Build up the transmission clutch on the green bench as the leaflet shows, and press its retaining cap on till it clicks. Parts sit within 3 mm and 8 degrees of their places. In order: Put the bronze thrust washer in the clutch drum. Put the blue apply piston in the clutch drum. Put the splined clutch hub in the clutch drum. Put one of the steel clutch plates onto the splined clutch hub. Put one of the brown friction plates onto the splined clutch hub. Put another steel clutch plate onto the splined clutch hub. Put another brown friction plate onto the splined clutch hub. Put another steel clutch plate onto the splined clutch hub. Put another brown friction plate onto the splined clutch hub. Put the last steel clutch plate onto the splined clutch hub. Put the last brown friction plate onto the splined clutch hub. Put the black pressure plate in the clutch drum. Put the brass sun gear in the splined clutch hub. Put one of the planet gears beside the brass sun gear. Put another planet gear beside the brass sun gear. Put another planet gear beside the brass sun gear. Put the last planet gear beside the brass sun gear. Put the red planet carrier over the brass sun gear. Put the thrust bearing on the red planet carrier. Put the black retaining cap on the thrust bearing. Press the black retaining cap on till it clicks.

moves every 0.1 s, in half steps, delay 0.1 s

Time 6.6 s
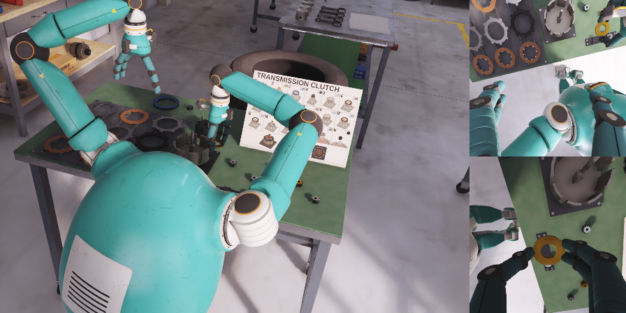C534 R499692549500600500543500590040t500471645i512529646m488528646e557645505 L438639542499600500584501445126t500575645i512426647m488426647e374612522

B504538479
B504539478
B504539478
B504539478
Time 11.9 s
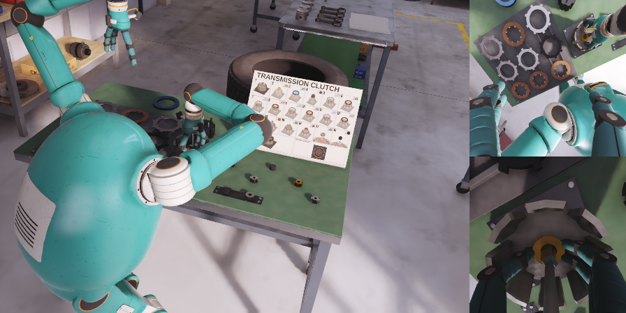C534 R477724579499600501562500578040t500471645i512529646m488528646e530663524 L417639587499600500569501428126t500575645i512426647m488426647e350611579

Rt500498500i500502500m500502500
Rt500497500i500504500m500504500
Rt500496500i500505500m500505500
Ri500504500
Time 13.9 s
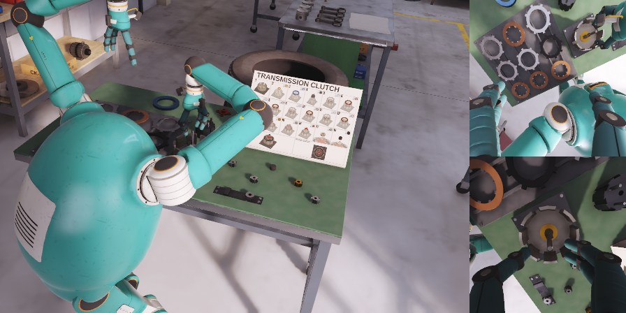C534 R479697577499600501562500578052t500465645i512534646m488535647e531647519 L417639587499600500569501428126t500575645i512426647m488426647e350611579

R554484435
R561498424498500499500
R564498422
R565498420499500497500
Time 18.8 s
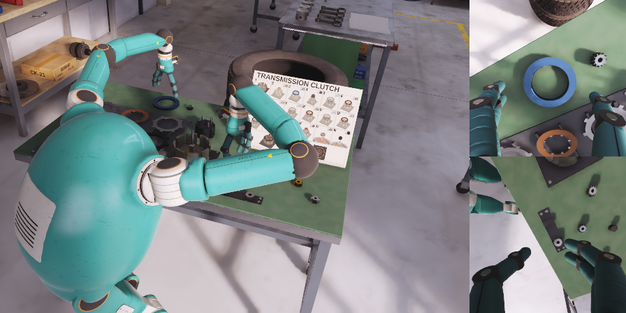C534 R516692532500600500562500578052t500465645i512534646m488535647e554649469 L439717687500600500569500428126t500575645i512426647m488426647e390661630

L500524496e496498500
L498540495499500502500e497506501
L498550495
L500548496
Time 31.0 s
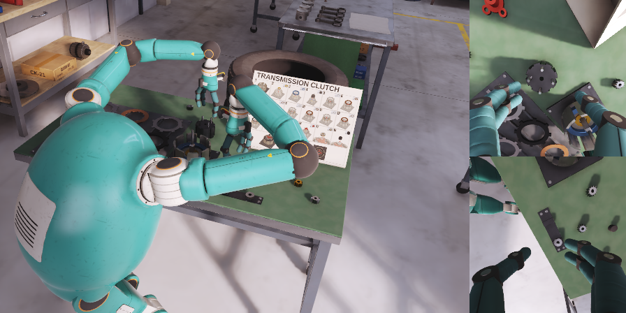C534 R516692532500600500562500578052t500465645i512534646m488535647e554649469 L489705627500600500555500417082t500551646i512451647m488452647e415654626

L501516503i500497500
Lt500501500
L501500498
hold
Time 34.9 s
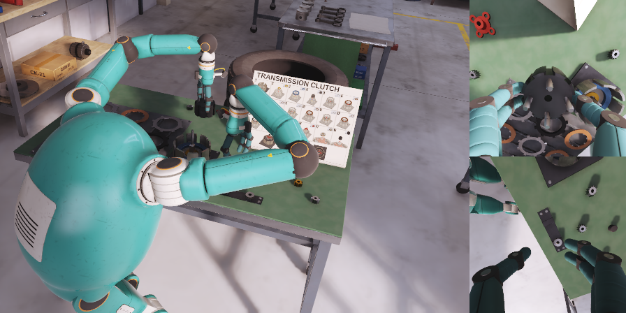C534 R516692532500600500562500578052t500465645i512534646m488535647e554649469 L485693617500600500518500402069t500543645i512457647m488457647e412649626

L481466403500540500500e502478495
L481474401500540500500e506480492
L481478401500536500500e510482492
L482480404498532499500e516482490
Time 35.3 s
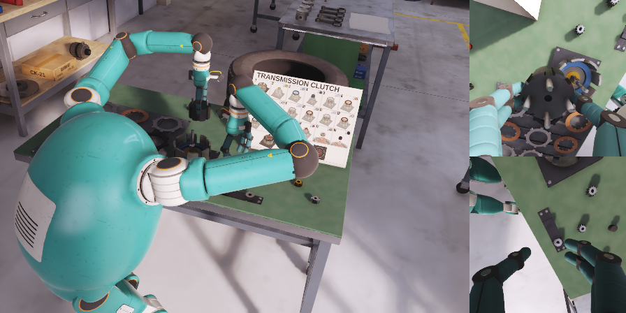C534 R516692532500600500562500578052t500465645i512534646m488535647e554649469 L481688597500600501489501401069t500543645i512457647m488457647e413645624

L484482414498528499500
L487484432498520499500
L490494454498512499500
L495508473499506502500
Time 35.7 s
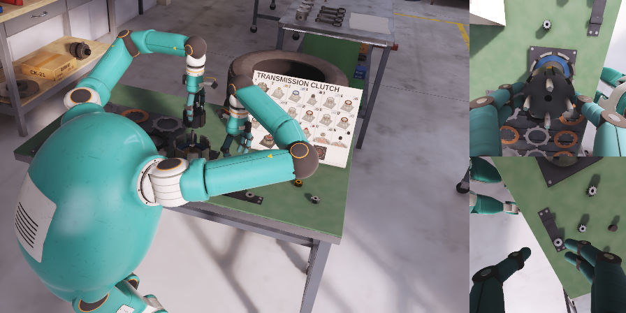C534 R516692532500600500562500578052t500465645i512534646m488535647e554649469 L478686582501600500473500404069t500543645i512457647m488457647e417643622

L499510488
L499504497
hold
hold
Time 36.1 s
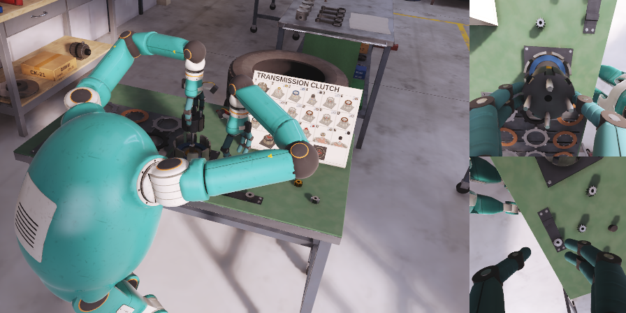C534 R516692532500600500562500578052t500465645i512534646m488535647e554649469 L478688580500600500473500404069t500543645i512457647m488457647e418643622

hold
L500504500
L500514500499502502500
L497518501
L498520499
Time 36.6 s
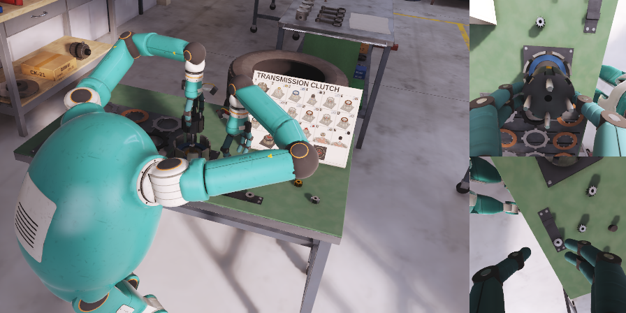C534 R516692532500600500562500578052t500465645i512534646m488535647e554649469 L478690580499600500472499404069t500543645i512457647m488457647e418645623

L500530500
L500540500
L500544500
L500546500e503520503
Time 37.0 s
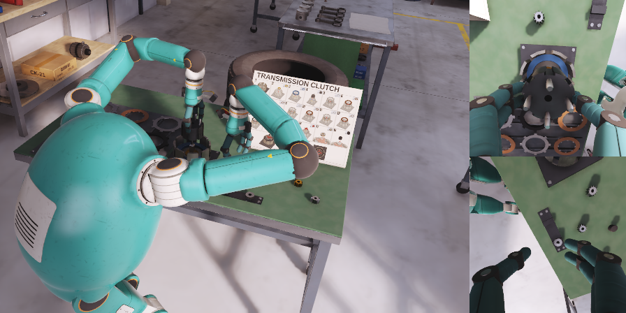C534 R516692532500600500562500578052t500465645i512534646m488535647e554649469 L478699581499600500472499404069t500543645i512457647m488457647e418650624

L500548500e500520504
L499548502e500522504
L499546502e503524503
L499536502e501516503
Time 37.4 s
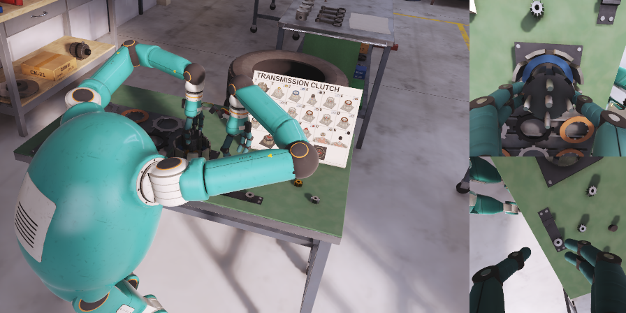C534 R516692532500600500562500578052t500465645i512534646m488535647e554649469 L478710581499600500472499404068t500543645i512458647m488458647e418655625

L499528502e502512501
L499514502e499510502
L499504502e500504500
Le497498501
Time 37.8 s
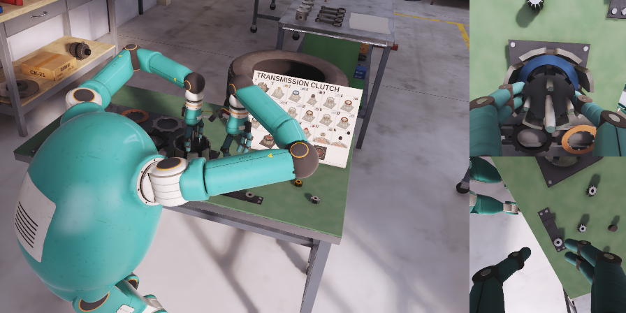C534 R516692532500600500562500578052t500465645i512534646m488535647e554649469 L478716581499600499472499404068t500543645i512458647m488458647e418657626

hold
hold
L499500502t500474495i500521497m500521497
Lt500491500i500507500m500507500
Lt500501500i500499500m500499500
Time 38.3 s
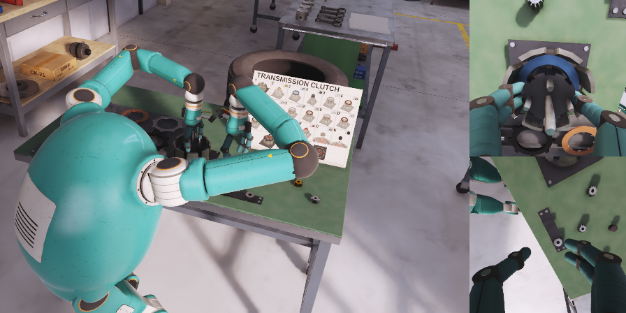C534 R516692532500600500562500578052t500465645i512534646m488535647e554649469 L478716581500600500471500404069t500544645i512457647m488457647e418657626

Lt500502500i500498500m500498500
Lt500502500i500497500m500497500
Lt500502500i500496500m500496500
hold
Lt500501500i500498500
Li500498500m500497500
hold
Li500498500m500497500
Lm500496500
Li500497500
L500498500t500504500i500494500m500492500
L500484500t500512500i500483499m500482499
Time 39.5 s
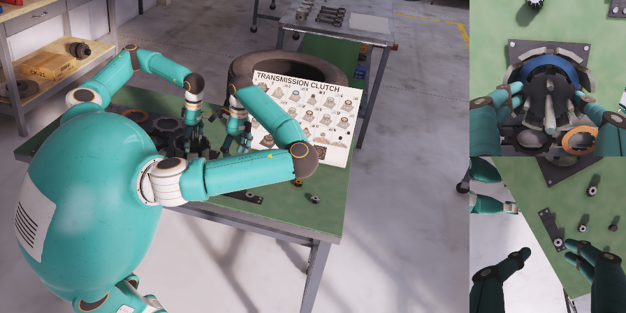C534 R516692532500600500562500578052t500465645i512534646m488535647e554649469 L478716581499600500471499404078t500549645i512453647m488454647e418657626

L502466501t500519500i500476498m500471497
L501438503t500520501i500470497m500468496
L498418508500498500500i500471495m500470494
L493418516499492502500i500487498m500488498e485456493
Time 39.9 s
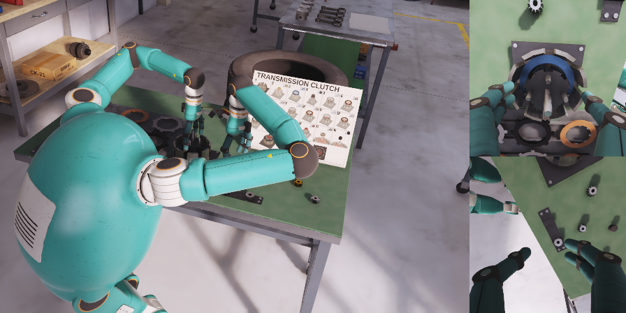C534 R516692532500600500562500578052t500465645i512534646m488535647e554649469 L478706581500600500472500404126t500569646i512427646m488425645e417652625

L485434528499484502500t500505499i500502501m500503502e470464499
L473470549500474500500t500503499i500508503m500508503e448484509
L462504568500464500500
L453526584502454501500m500504501
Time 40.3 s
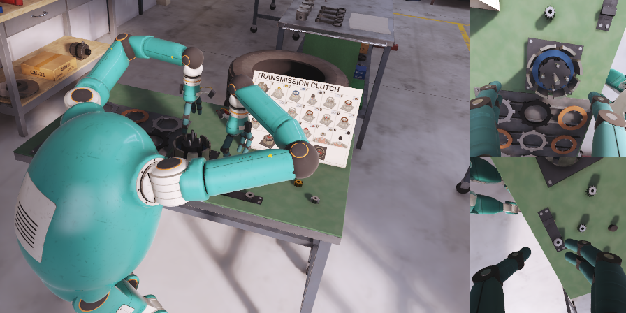C534 R516692532500600500562500578052t500465645i512534646m488535647e554649469 L474696589499600499486499401126t500575646i512424646m488424646e407648626

L451528592502446501500
L451530592500440500500
L451530592500436500500
L449530591502438501500e429506496
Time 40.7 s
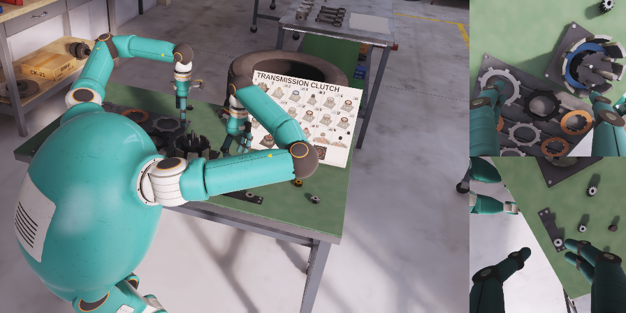C534 R516692532500600500562500578052t500465645i512534646m488535647e554649469 L463702608500600499527499404126t500575646i512425646m488426646e389651628

L449530593502440501500e435502492
L449530591500444500500e442504491
L452530586500450500500e453506492
L460532572502460501500
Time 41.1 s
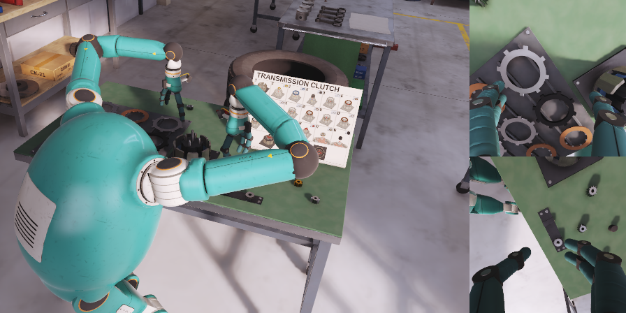C534 R516692532500600500562500578052t500465645i512534646m488535647e554649469 L452708627500600499565499424126t500575646i512425646m488426646e376652626

L471534555502472501500
L483532532502484501500
L493528515
L499516502
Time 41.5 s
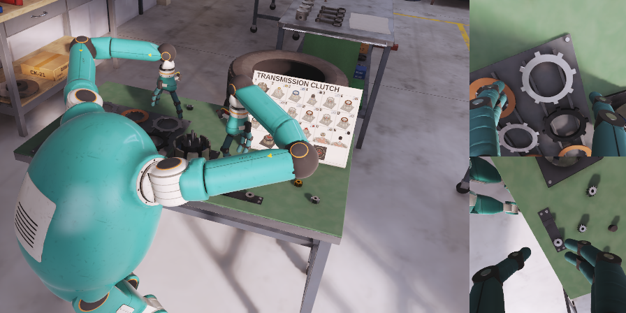C534 R516692532500600500562500578052t500465645i512534646m488535647e554649469 L447715638499600499578500438126t500575646i512425646m488426646e373654626

L500506500
hold
hold
L501510498
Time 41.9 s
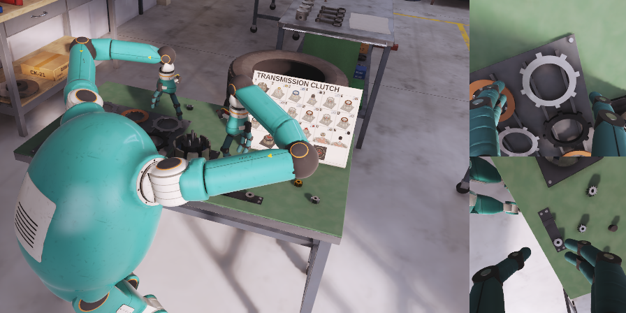C534 R516692532500600500562500578052t500465645i512534646m488535647e554649469 L447717638499600500578500437126t500575646i512425646m488426646e373654626

L500524496
L500542496
L500554496
L500550496
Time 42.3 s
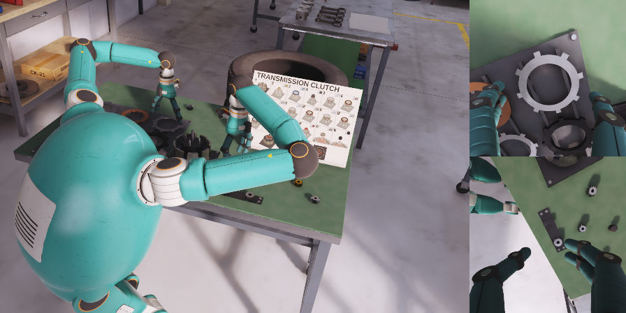C534 R516692532500600500562500578052t500465645i512534646m488535647e554649469 L447725637499600500578500437126t500575646i512425646m488426646e374656626

L501536498
L500524500
L500516500
L500508500
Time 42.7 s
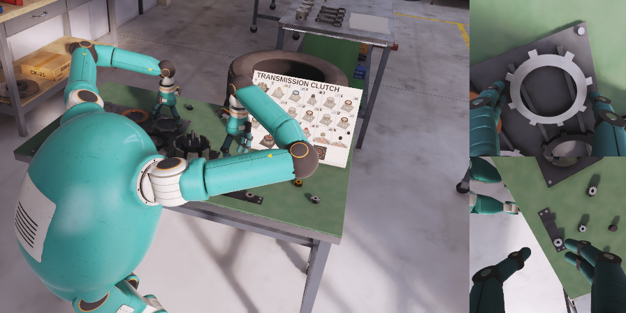C534 R516692532500600500562500578052t500465645i512534646m488535647e554649469 L447731637499600500578500437126t500575646i512425646m488426646e374658627

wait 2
Lt500495500i500506500m500506500
hold
Lt500495500i500506500
Lt500495500i500506500m500506500
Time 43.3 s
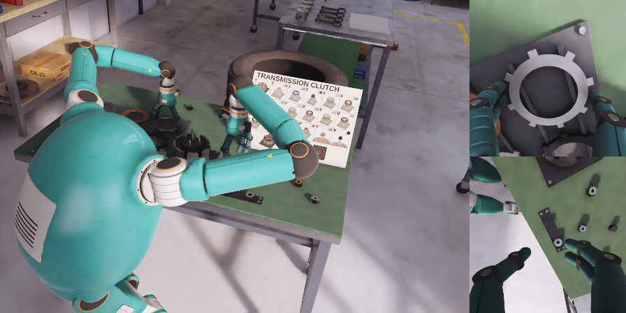C534 R516692532500600500562500578052t500465645i512534646m488535647e554649469 L447731637499600500578501437125t500571645i512429646m488430646e374658627

Lt500495500i500507501m500507501
Li500507501m500507501
Lt500499501i500507501m500507501
Lt500502501i500507501m500507501
Li500507501m500507501
Lt500501500i500507501m500507501
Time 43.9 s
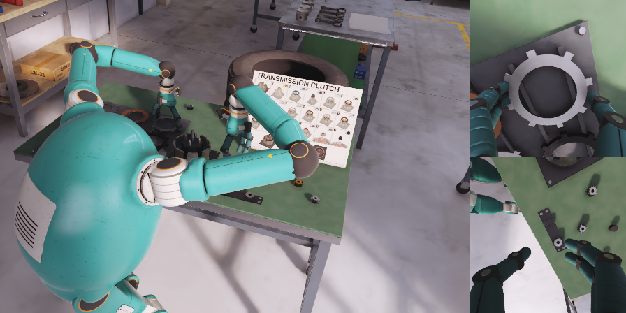C534 R516692532500600500562500578052t500465645i512534646m488535647e554649469 L447731637499600500578501437117t500569646i512436646m488436646e374658627

Li500507501m500507501
Li500502501m500507501
Lm500507501
Lt500497500i500503501m500503501
Lt500491501i500508501m500506501
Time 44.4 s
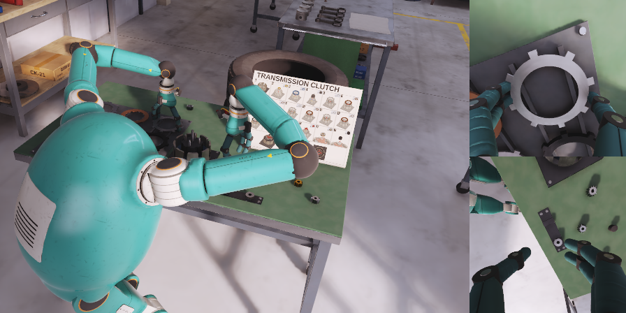C534 R516692532500600500562500578052t500465645i512534646m488535647e554649469 L447731637499600500578501437115t500570645i512437646m488439646e374658627

Lt500486503i500512502m500510502
Lt500483503i500515502m500513502
Lt500485503m500514502
L500496500t500484503i500516502m500515502
L500482500
L504458491i500515502
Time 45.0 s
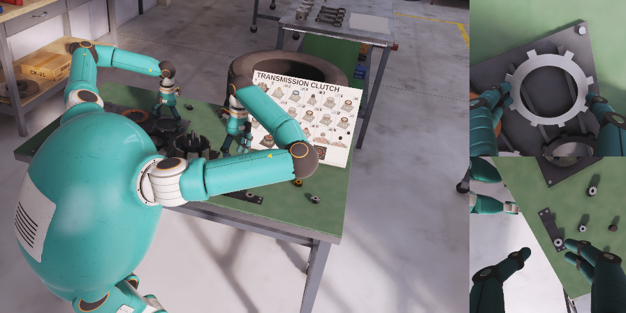C534 R516692532500600500562500578052t500465645i512534646m488535647e554649469 L447730637499600500578501437112t500568646i512439646m488439646e374658627

L513434475
L524426456e514474498
L535434437e528476502
L541446424e540484505
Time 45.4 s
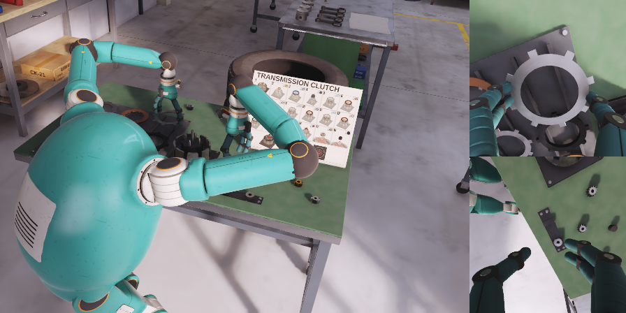C534 R516692532500600500562500578052t500465645i512534646m488535647e554649469 L450719632500600500578500437112t500568646i512439647m488440647e375655626

L544450419e550486505
L546450418e556480503
L546448420
L544450419
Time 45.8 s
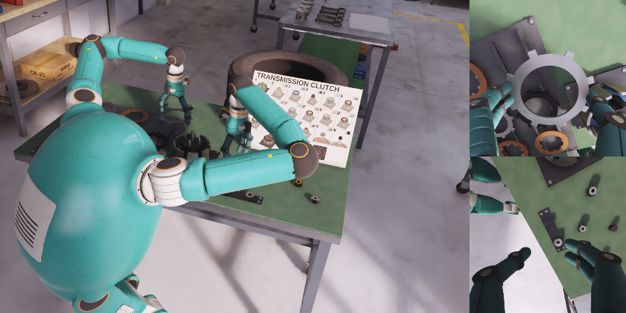C534 R516692532500600500562500578052t500465645i512534646m488535647e554649469 L460706613500600501578501437112t500568646i512439647m488440647e389649627

L545450417i500513501m500513501
L546450418498500499500
L546452418
L544470419
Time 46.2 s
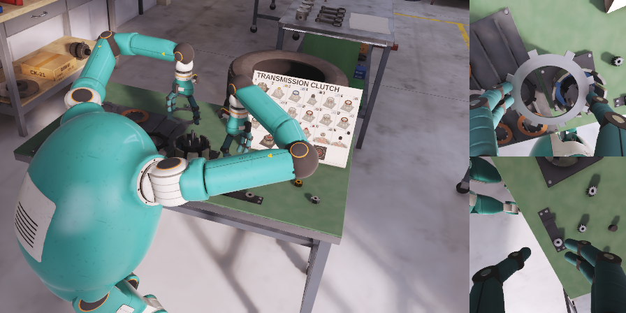C534 R516692532500600500562500578052t500465645i512534646m488535647e554649469 L470695595500600500578500438111t500568646i512439646m488440646e404645626

L541500424e572488482
L532534440e553502489
L520560465
L508564488
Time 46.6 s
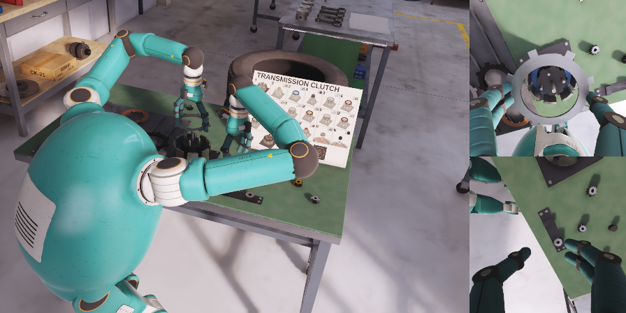C534 R516692532500600500562500578052t500465645i512534646m488535647e554649469 L477697581500600501578500438111t500568646i512440646m488440646e417645623

L502548496
L498526499
L500510500
L500502500
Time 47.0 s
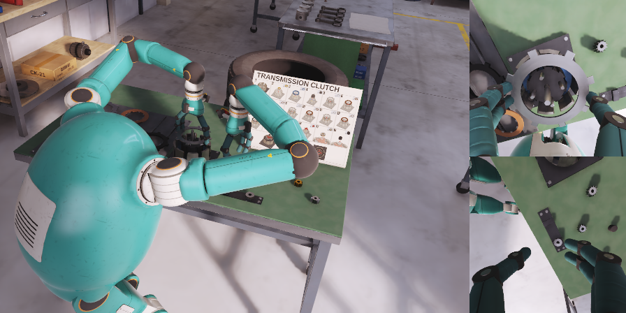C534 R516692532500600500562500578052t500465645i512534646m488535647e554649469 L478706580500600500578500437111t500568646i512439646m488440646e417649624

hold
hold
L497508503500502500500
L494518504502504501500
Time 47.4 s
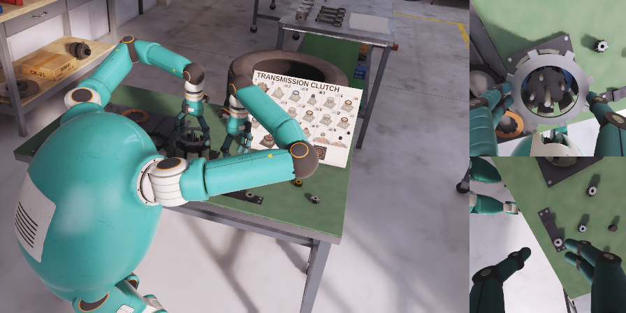C534 R516692532500600500562500578052t500465645i512534646m488535647e554649469 L478707580500600500578500437111t500568646i512439646m488440646e417649624

L495524502502504501500
L498524499
hold
L500504500
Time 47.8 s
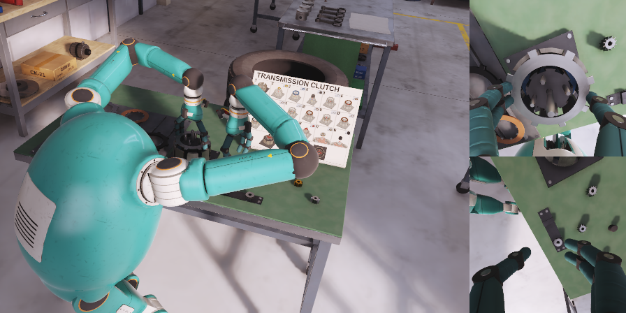C534 R516692532500600500562500578052t500465645i512534646m488535647e554649469 L477712580500600501577501436111t500568646i512439646m488440646e417651625

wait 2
L500500500t500491502i500506501m500506501
Lt500501500i500500501m500500501
Lt500502500i500499500m500499500
Lt500503500i500498500m500498500
Lt500503500i500496500m500496500
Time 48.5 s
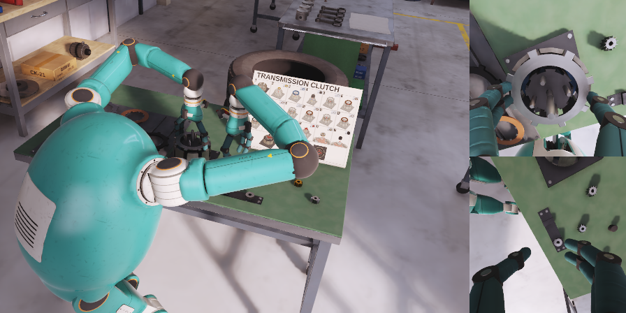C534 R516692532500600500562500578052t500465645i512534646m488535647e554649469 L477712580500600501577501436114t500570645i512438647m488439647e417651625

Lt500506499i500489500m500489500
Lt500504500i500489500m500489500
Lm500492500
hold
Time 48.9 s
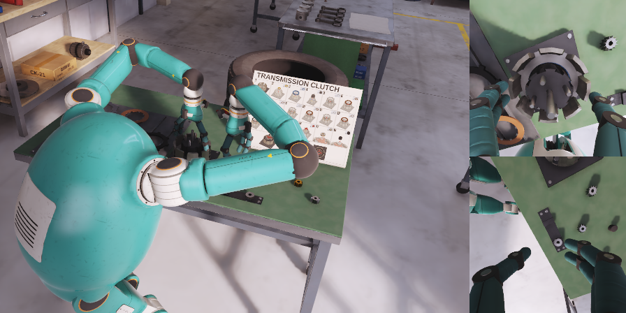C534 R516692532500600500562500578052t500465645i512534646m488535647e554649469 L477712580500600501577501436126t500576645i512427646m488428646e417651625

hold
Lt500499500
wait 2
L500484500
L500464500
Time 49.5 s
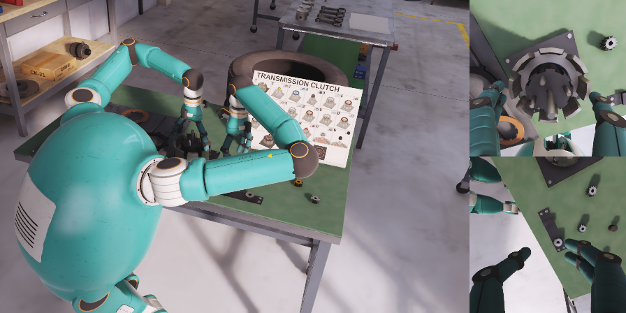C534 R516692532500600500562500578052t500465645i512534646m488535647e554649469 L477712580500600501577501436126t500575645i512426647m488426647e417651625

L499438502
L495424506e490462493
L483434527500496500500e469466497
L472458551500488500500e447480506
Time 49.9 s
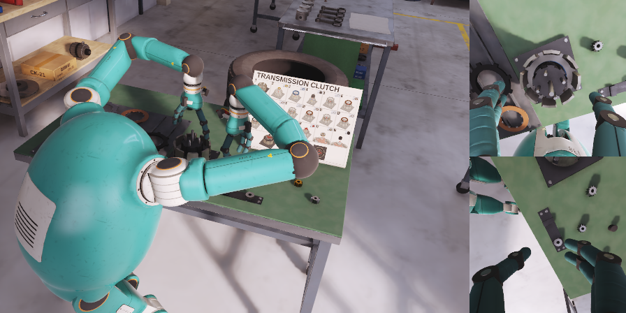C534 R516692532500600500562500578052t500465645i512534646m488535647e554649469 L476697583500600501577501437126t500575645i512426647m488426647e413644624

L459490571499482502500
L452510586500480500500
L445522591500476500500
L442522592500474500500
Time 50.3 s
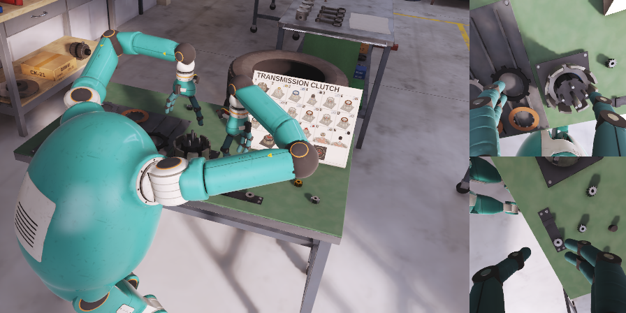C534 R516692532500600500562500578052t500465645i512534646m488535647e554649469 L466697600500600500586500449126t500575645i512426647m488426647e396646627

L440520589500472500500
L436522587502470501500
L430522585502470501500
L426522580500470500500
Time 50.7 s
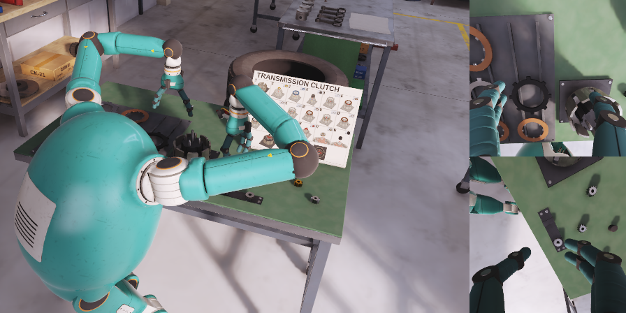C534 R516692532500600500562500578052t500465645i512534646m488535647e554649469 L452702619500600500595500469126t500575645i512426647m488426647e378649626

L419520575500468500500
L414520568502470501500
L410522562502472501500
L408522557500472500500
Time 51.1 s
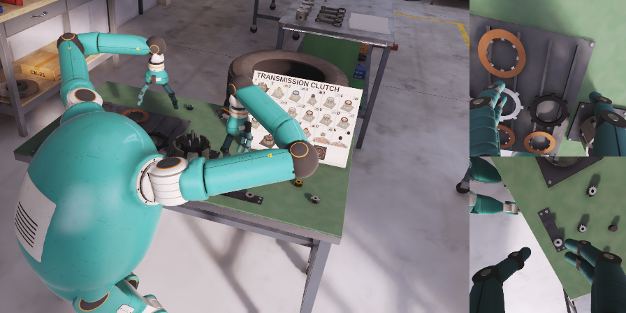C534 R516692532500600500562500578052t500465645i512534646m488535647e554649469 L436706632500600500599500488126t500575645i512426647m488426647e364649622

L409520555500474500500
L411520554500478500500
L425524545500482500500
L440528534500486500500
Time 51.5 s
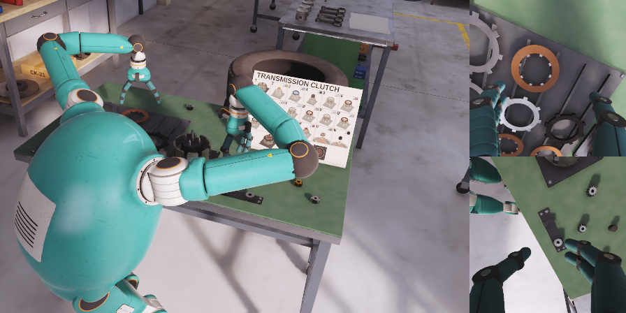C534 R516692532500600500562500578052t500465645i512534646m488535647e554649469 L415711645500600499600500508126t500575645i512426647m488426647e348647612

L467528520501492503500
L485526509
L497518501
L500506500
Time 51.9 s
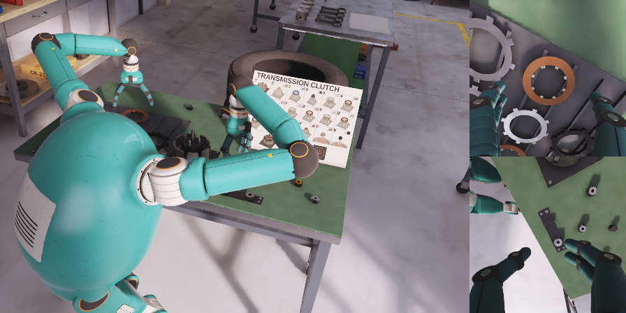C534 R516692532500600500562500578052t500465645i512534646m488535647e554649469 L410716647499600500599501511126t500575645i512426647m488426647e347647611

hold
hold
L501512498
L502526496
L502542495
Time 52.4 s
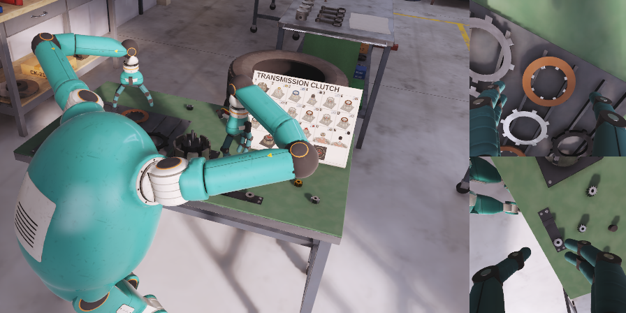C534 R516692532500600500562500578052t500465645i512534646m488535647e554649469 L411718647499600500599501511126t500575645i512426647m488426647e347647611

L502552495
L500550496
L501538498
L500524500
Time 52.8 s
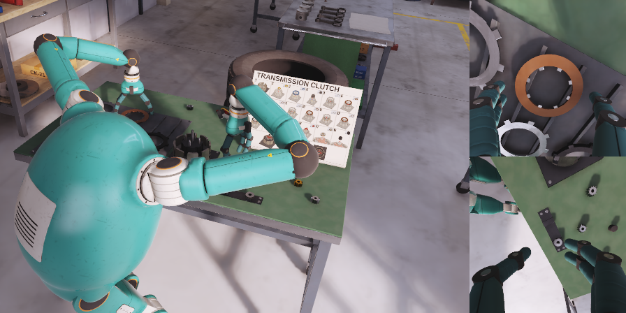C534 R516692532500600500562500578052t500465645i512534646m488535647e554649469 L411727646499600500599501511126t500575645i512426647m488426647e348648612

L500516500
hold
hold
L500502500
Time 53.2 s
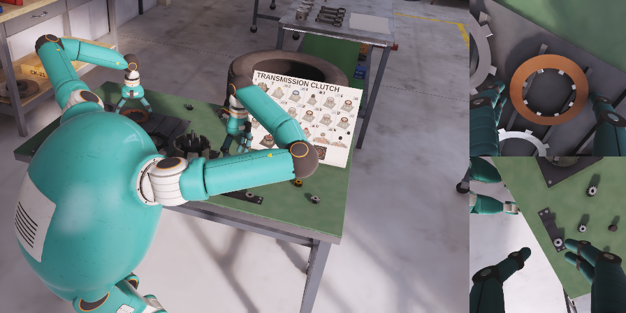C534 R516692532500600500562500578052t500465645i512534646m488535647e554649469 L411731646499600500599501511126t500575645i512426646m488426646e349649613

hold
Lt500495500i500505500m500504500
Lt500494500m500505500
Li500506500m500505500
Lt500495500i500506500m500506500
Lt500495501i500506501m500506501
Li500507501m500506501
Lt500496501i500507501m500507501
